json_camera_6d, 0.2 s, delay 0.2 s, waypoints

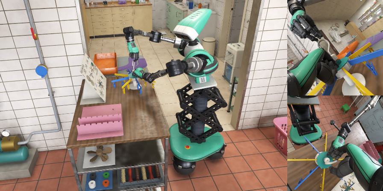R -79 -300 1854, -15 68 72, 53 67 -52, 29, tips 15 25 124, 23 69 126, 6 69 125, -10 40 66, -21 39 60. L -56 -162 1898, -42 33 85, 45 89 -13, 0, tips 21 -44 80, 17 -47 124, 6 -44 74, -10 -40 66, -22 -39 60. Base. Camera 907, -4 -87 -49
{"right": {"position": [-0.079, -0.300, 1.854], "rotation": [0.837, -0.299, 0.458, 0.525, 0.672, -0.521], "gripper": 0.029, "thumb": [0.015, 0.025, 0.124], "index": [0.023, 0.069, 0.126], "middle": [0.006, 0.069, 0.125], "ring": [-0.010, 0.040, 0.066], "little": [-0.021, 0.039, 0.060]}, "left": {"position": [-0.056, -0.162, 1.898], "rotation": [0.792, -0.324, 0.517, 0.445, 0.886, -0.126], "gripper": 0.000, "thumb": [0.021, -0.044, 0.080], "index": [0.017, -0.047, 0.124], "middle": [0.006, -0.044, 0.074], "ring": [-0.010, -0.040, 0.066], "little": [-0.022, -0.039, 0.060]}, "base": [0.000, 0.000, 0.000]}

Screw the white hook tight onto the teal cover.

{"right": {"position": [-0.079, -0.286, 1.865], "rotation": [0.691, -0.385, 0.613, 0.693, 0.593, -0.410], "gripper": 0.029, "thumb": [0.015, 0.024, 0.124], "index": [0.024, 0.069, 0.125], "middle": [0.006, 0.069, 0.125], "ring": [-0.010, 0.040, 0.066], "little": [-0.021, 0.039, 0.059]}, "left": {"position": [-0.056, -0.155, 1.901], "rotation": [0.798, -0.323, 0.508, 0.450, 0.881, -0.147], "gripper": 0.000, "thumb": [0.021, -0.044, 0.080], "index": [0.020, -0.035, 0.120], "middle": [0.006, -0.043, 0.074], "ring": [-0.010, -0.040, 0.066], "little": [-0.022, -0.039, 0.060]}, "base": [0.000, 0.000, 0.000]}
